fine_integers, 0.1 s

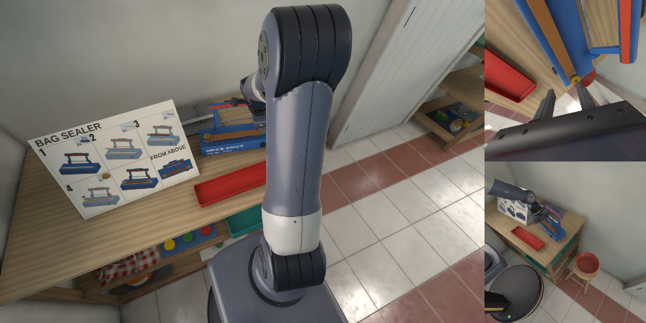R 515 -163 153, 19 -29 -94, 90 -32 29, 42. Base. Head -22 54. Camera 9 126 724, 54 -22 -81, -37 -93 0
51487,-16251,15315,23015,15643,-118,4172,0,0,0,-3791,9489

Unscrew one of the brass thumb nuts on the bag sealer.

52811,-17888,14675,27092,10883,612,4172,-3,1,1,-3789,9489
